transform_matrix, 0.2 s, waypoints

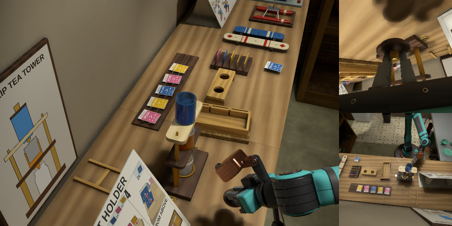R 332 316 105, 66 16 -74, -23 97 0, 16. Base. Camera -120 723 918, 67 -32 -67, -43 -90 0
matrix: -0.715 -0.234 0.658 0.332 -0.175 0.972 0.155 0.316 -0.676 -0.004 -0.736 0.105; gripper: 0.016
base: 0.000 0.000 0.000

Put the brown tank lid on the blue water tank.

matrix: -0.695 -0.306 0.650 0.358 -0.227 0.952 0.205 0.324 -0.682 -0.006 -0.731 0.173; gripper: 0.010
